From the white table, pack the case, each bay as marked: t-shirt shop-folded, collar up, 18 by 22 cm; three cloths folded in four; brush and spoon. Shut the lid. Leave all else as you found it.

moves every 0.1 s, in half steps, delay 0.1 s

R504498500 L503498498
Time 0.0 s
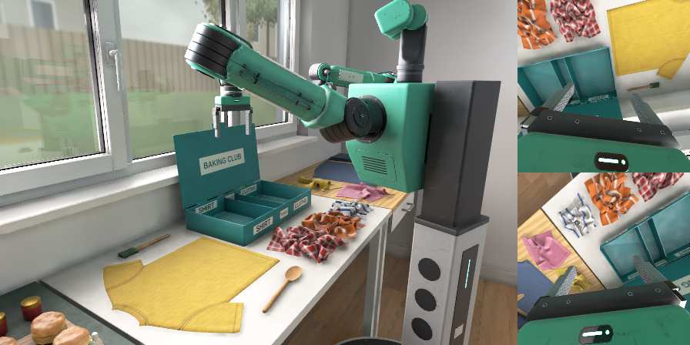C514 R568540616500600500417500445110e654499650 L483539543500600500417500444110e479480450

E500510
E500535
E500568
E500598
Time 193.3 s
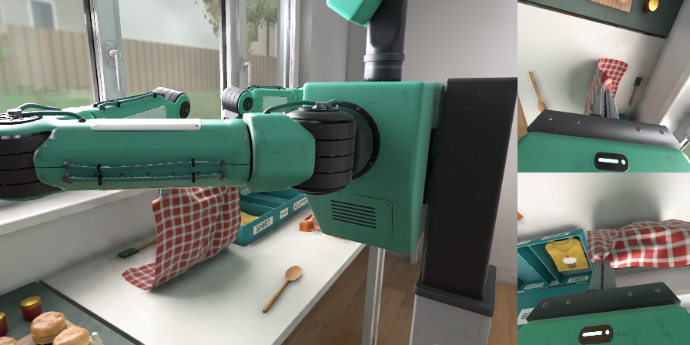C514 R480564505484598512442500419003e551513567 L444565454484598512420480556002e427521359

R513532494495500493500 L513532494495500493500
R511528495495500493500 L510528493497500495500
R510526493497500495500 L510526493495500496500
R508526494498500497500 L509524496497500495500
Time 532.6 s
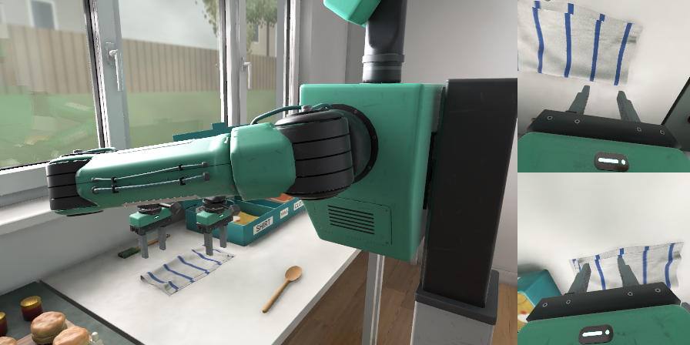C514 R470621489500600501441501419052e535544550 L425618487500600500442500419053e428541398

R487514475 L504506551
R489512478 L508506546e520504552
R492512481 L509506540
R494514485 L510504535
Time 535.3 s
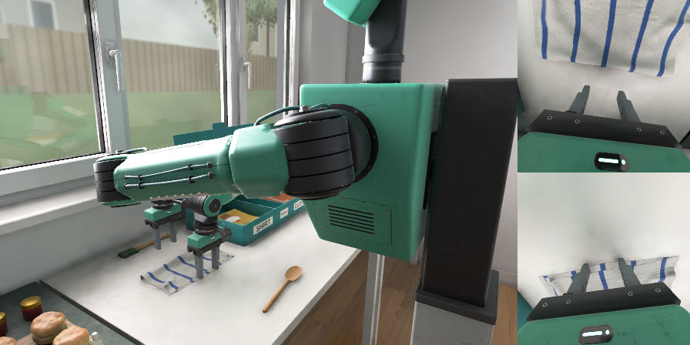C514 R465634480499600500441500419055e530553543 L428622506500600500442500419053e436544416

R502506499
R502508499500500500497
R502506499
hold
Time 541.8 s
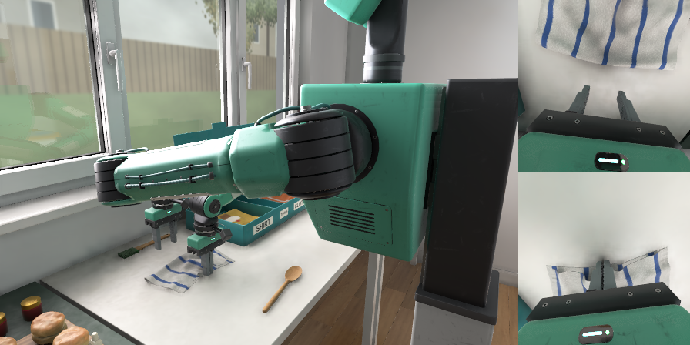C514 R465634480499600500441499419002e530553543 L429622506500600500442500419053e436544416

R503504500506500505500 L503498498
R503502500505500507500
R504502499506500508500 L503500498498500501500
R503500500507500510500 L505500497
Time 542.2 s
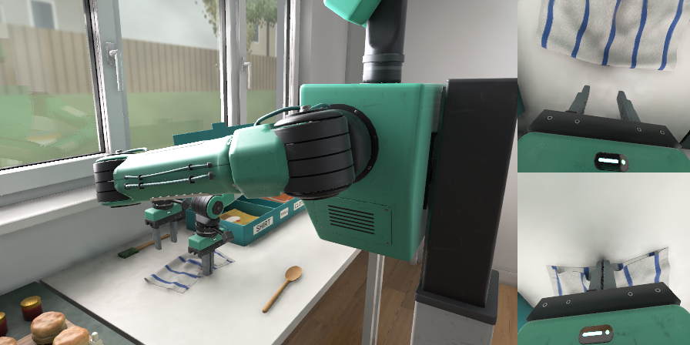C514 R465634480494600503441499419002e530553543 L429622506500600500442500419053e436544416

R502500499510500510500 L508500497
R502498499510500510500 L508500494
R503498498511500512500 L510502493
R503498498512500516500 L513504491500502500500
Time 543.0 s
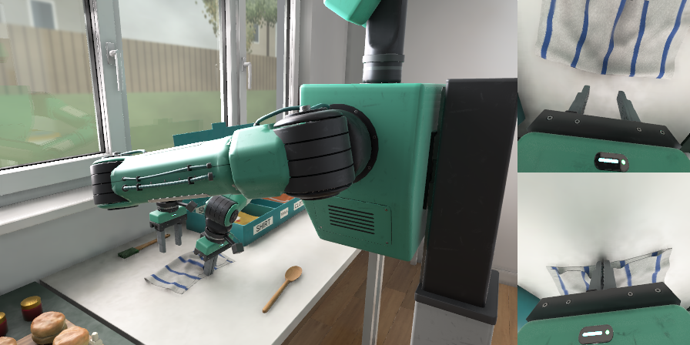C514 R466633480474595519441500419002e530552543 L434625503500600500441500419053e435545413

R503496498513498515500 L526510484
R503498498508500511500 L524510485e498502494
R502498499507500510500 L521510488
R502498499506500508500 L515508490
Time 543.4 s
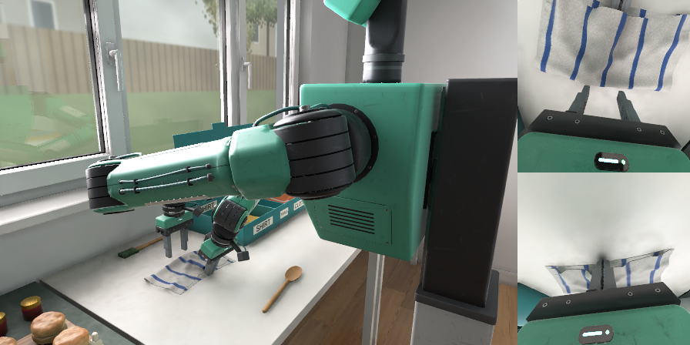C514 R466633480464590526442500419002e529553542 L439627500499600500441499419053e434546411

R502498499505500507500 L511510492
L507510495
L505510497
L503510498
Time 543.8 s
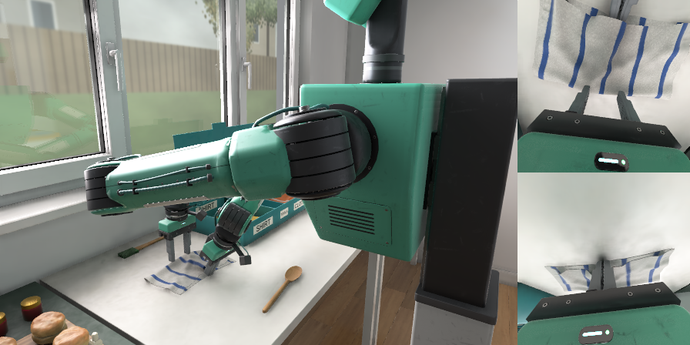C514 R466633480461588528442500419002e529553542 L441629498500600500441500419053e434547410

L503508498
L503506498
L502506499
L502506499
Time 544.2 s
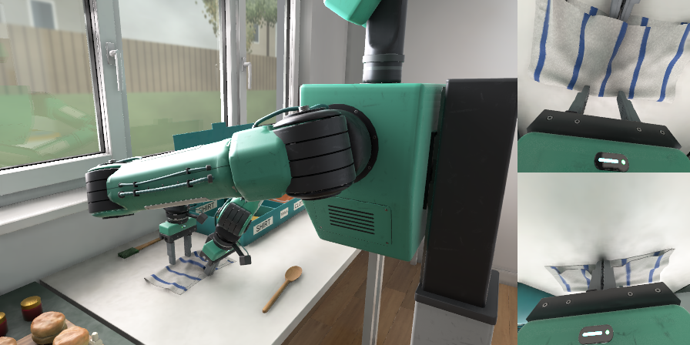C514 R466633480461588528442500419002e529553542 L441631498500600500441499419053e434548410

hold
hold
hold
hold
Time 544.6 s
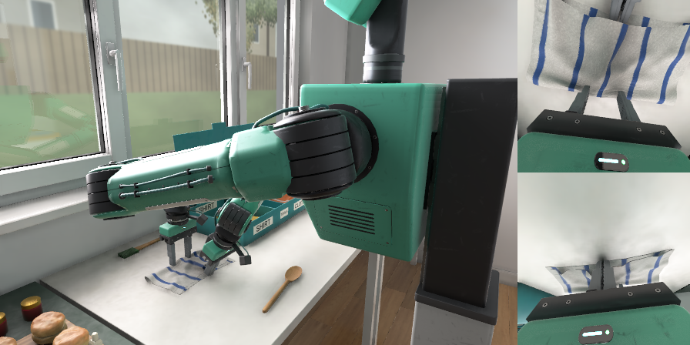C514 R466633480461588528442500419002e529553542 L441632498500600500441500419053e434549410

hold
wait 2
L502502499
L502504499
L502506499
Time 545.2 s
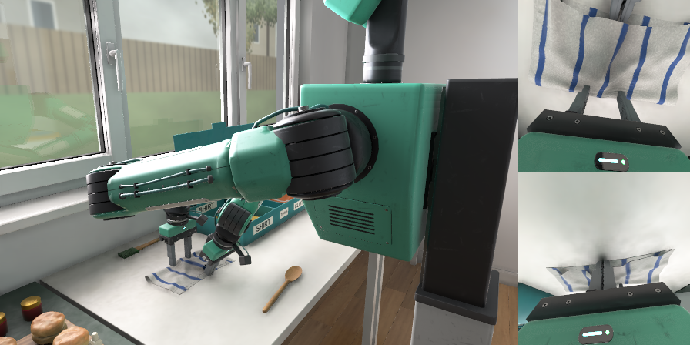C514 R466633480461588528442500419002e529553542 L441633498500600500441499419053e434549410

L502506499
L502506499
L502506499
hold
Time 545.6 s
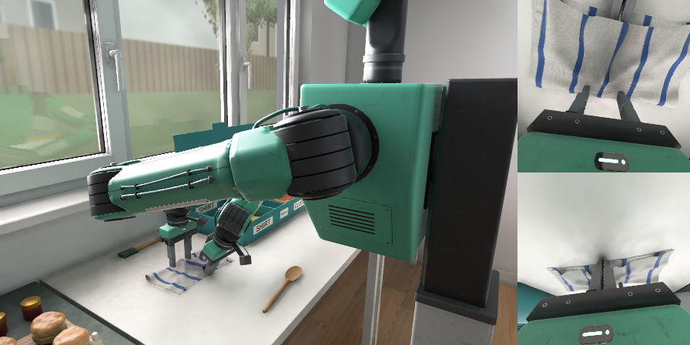C514 R466633480461588528442500419002e529553542 L441633498500600500441500419052e435549410

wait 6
L502506499500500500495
hold
hold
hold
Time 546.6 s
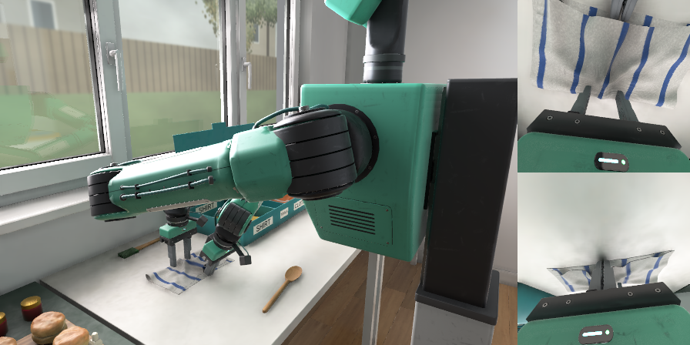C514 R466633480461588528442500419002e529553542 L441633498500600500441500419048e435549410

L502506499500500500495
hold
hold
hold
L500504497498500501494
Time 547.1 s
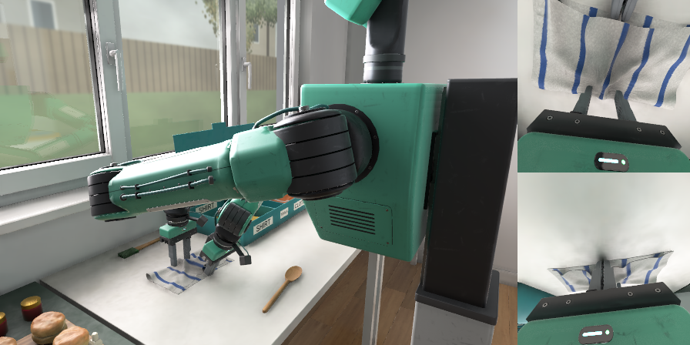C514 R466633480461588528442500419002e529553542 L441633498500600500441500419043e435549410

hold
L500506497
hold
L500506497500498500495
hold
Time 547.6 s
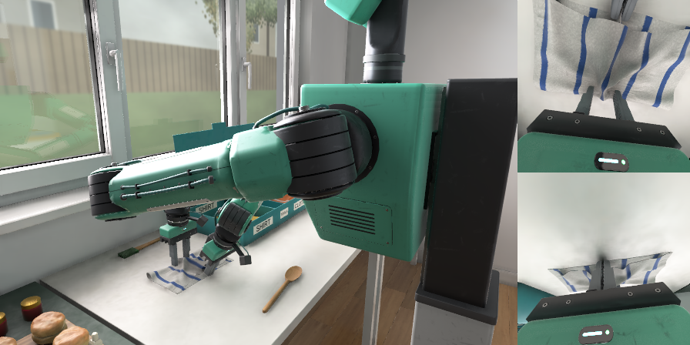C514 R466633480461588528442500419002e529553542 L441633499500600500441500419033e435549410

hold
hold
L500506497500500500494
hold
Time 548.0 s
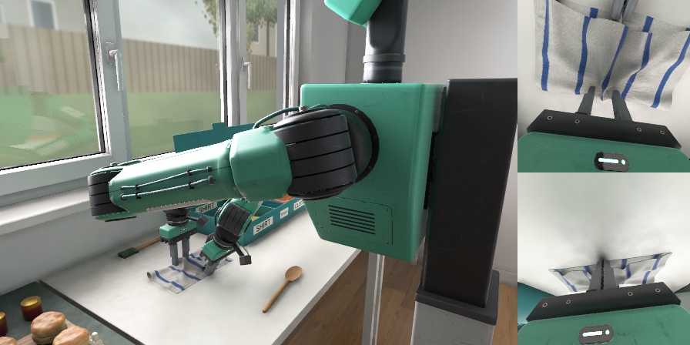C514 R466633480461588528442500419002e529553542 L441633499500600500441500419028e435549410

hold
hold
L502506496498500501495
hold
hold
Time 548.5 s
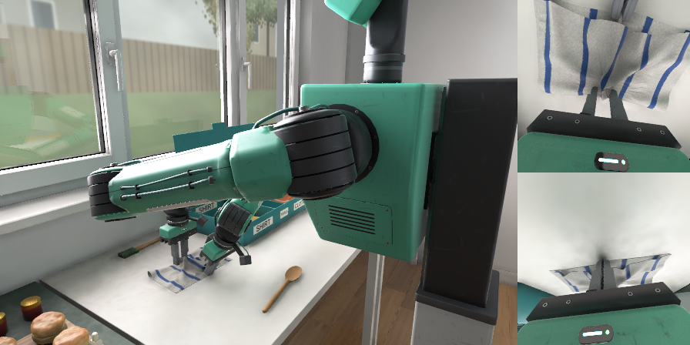C514 R466633480461588528442500419002e529553542 L441633499500600500441500419023e435549410

hold
L500508497500500500494
L500506497
hold
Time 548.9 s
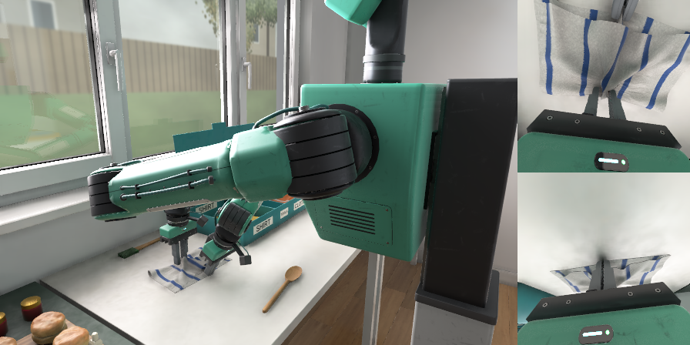C514 R466633480461588528442500419002e529553542 L441633499500600500441500419018e435549410

hold
L500506497500500500494
hold
hold
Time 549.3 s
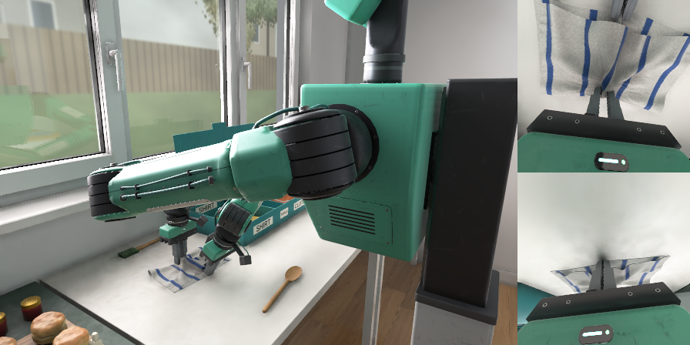C514 R466633480461588528442500419002e529553542 L441633499500600500441500419014e435550410

hold
L502508496498500501495
hold
L502506496
hold
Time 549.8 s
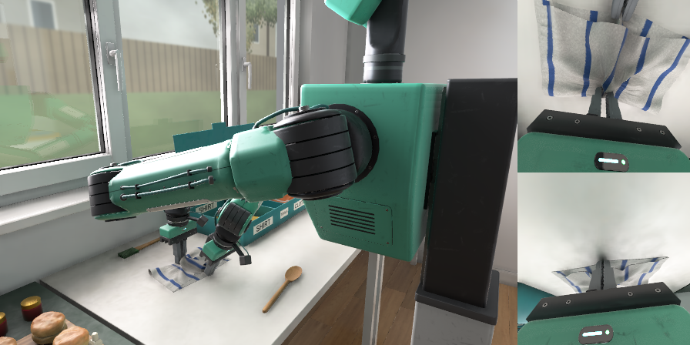C514 R466633480461588528442500419002e529553542 L441633499499600500441500419009e435549410

L500506497499500498497
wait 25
L500508497
hold
L502506496
hold
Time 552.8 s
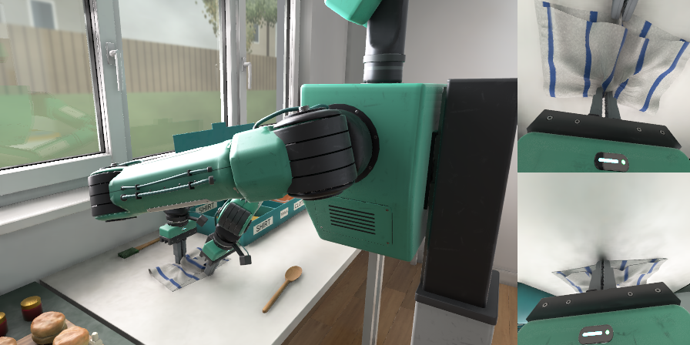C514 R466633480461588528442500419002e529553542 L441633499500600500441500419006e435550410

hold
hold
hold
hold
L500508497
hold
L500506497
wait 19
R500490500 L502500496
R500482500 L502490496
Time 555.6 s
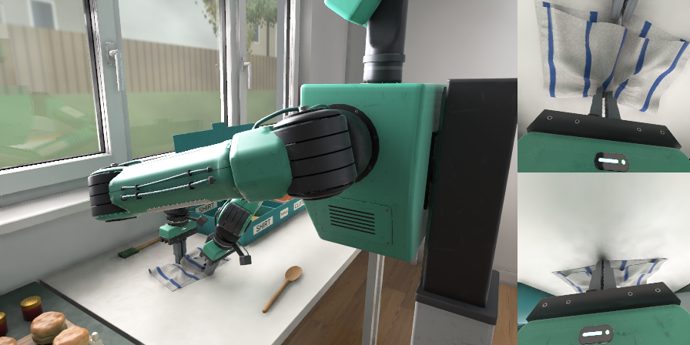C514 R466632480461588528442500419002e529553542 L441633498500600499441500419005e435550410

R502478499501500502500 L500482497501500502490
R502476499 L500474497
R503472500e495478503 L502470496
R501470502e495478503 L502468499
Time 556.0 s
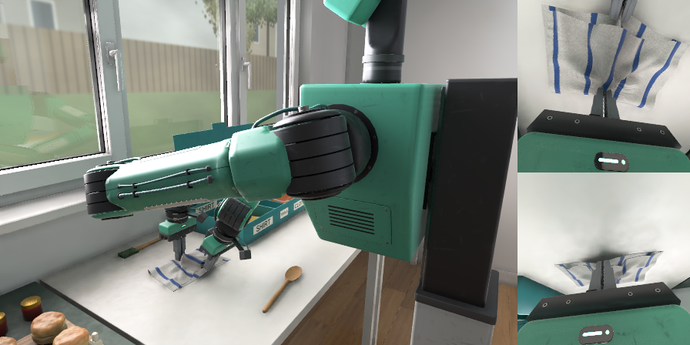C514 R466627480461587528442500419002e529550543 L441629498499600500441500419004e433547409

R500466500 L500466500
R500462500 L500462500501500502500
R500456500 L500456500
R500454500 L500454500
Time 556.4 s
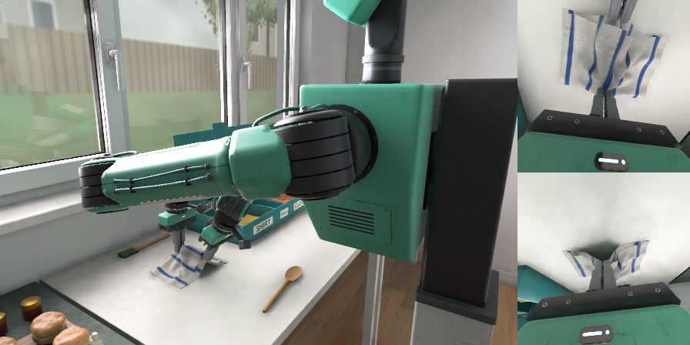C514 R465619480461587528442500419002e528546544 L441621498499600501441500419004e432543408

R500452500e496470505 L498450501e496472501
R498448501e496466505 L498448501501500502500
R498444501e498470504 L498446501
R498444501e499468506 L498444501
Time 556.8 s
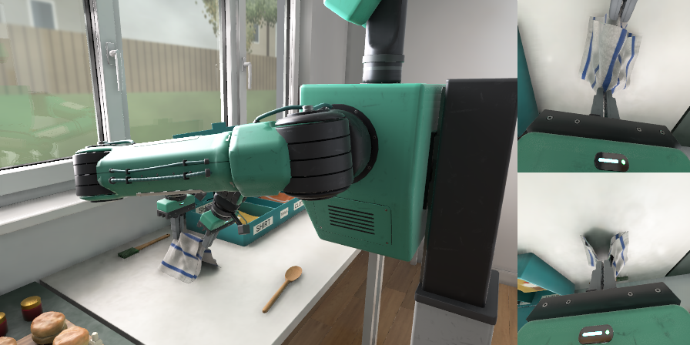C514 R465608481461587528442500419002e528539546 L440610499498600501441500419004e431537407

R497444502 L497442502
R497444502 L498442504501500502500
R497446502 L497446502
R495448503 L495448503
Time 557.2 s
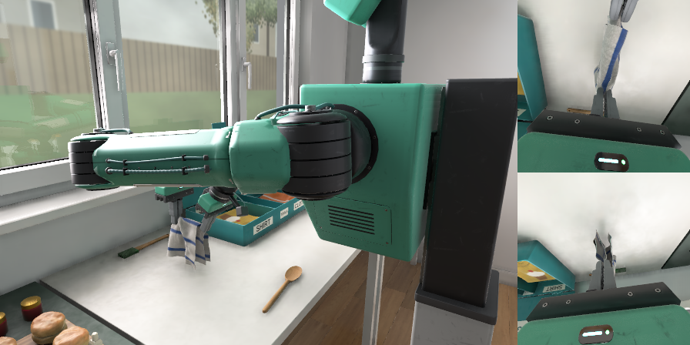C514 R464596482461587528442500419002e528532547 L439598499498600502441500419004e430531406

R495450503 L495450503
R495454503e500472500 L496452505
R497458502e498470501 L497456502
R497460502 L497460502501500502500e501482504
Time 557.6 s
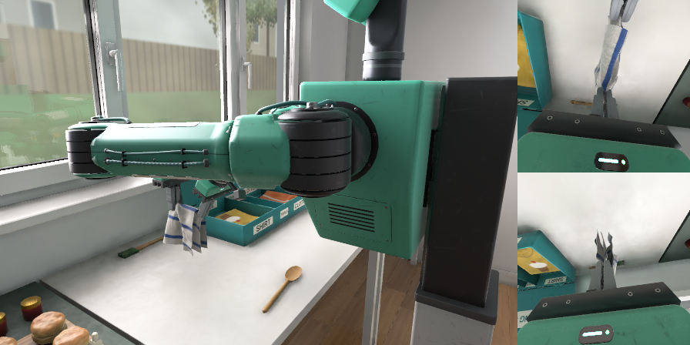C514 R462586482461587528442500419002e528526548 L438587500498600502441500419004e430526407

R497466502 L497468502e501482504
R497464502 L495464503
R500474503 L498474501
R498474501 L498474501
